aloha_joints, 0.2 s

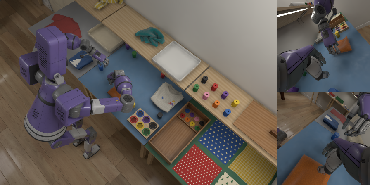R joints 93 33 -95 94 84 -49 -31, 449 -26 791, -1 -14 -99, 3 99 -14, 43, tips 15 17 124, 21 76 125, 4 76 125, -13 77 122. L joints 93 58 -88 108 87 -35 -23, 480 126 865, 8 -8 -99, -42 90 -11, 29, tips 15 -25 124, 21 -69 125, 4 -69 125, -13 -69 122. Torso joints 430. Base. Camera -50 -808 2353, 33 33 -88, 71 -70 1
[1.625, 1.017, -1.537, 1.881, 1.514, -0.616, -0.398, 0.31, 0.015, -0.025, 0.124, 0.021, -0.069, 0.125, 0.004, -0.069, 0.125, -0.013, -0.069, 0.122, 1.628, 0.577, -1.652, 1.640, 1.473, -0.859, -0.538, 0.45, 0.015, 0.017, 0.124, 0.021, 0.076, 0.125, 0.004, 0.076, 0.125, -0.013, 0.077, 0.122, 0.430, 0.000, 0.000, 0.000]

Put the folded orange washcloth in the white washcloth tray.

[1.625, 1.017, -1.537, 1.881, 1.513, -0.617, -0.397, 0.31, 0.015, -0.024, 0.124, 0.021, -0.069, 0.125, 0.004, -0.069, 0.125, -0.013, -0.069, 0.122, 1.626, 0.577, -1.654, 1.640, 1.470, -0.857, -0.538, 0.45, 0.015, 0.018, 0.124, 0.021, 0.076, 0.125, 0.004, 0.076, 0.125, -0.013, 0.077, 0.122, 0.430, 0.000, 0.000, 0.000]
